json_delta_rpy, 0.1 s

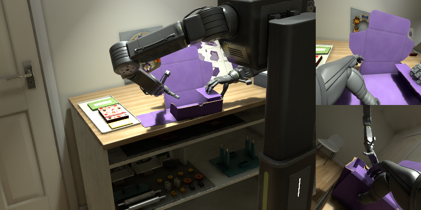R 409 -87 911, 13 55 -83, 18 81 56, 56, tips 12 5 105, 18 73 105, 3 74 105, -10 74 102, -23 74 92. L 466 114 949, -12 -76 -64, -99 10 6, 81, tips 13 32 89, 18 -110 90, 3 -111 91, -11 -111 87, -26 -105 71. Base. Camera -880 991 1597, 79 -47 -40, -53 -84 -7

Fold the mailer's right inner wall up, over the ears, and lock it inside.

{"right": {"grip": 0.67}, "left": {"position": {"x": -1.5, "y": -0.3, "z": -6.4}}}
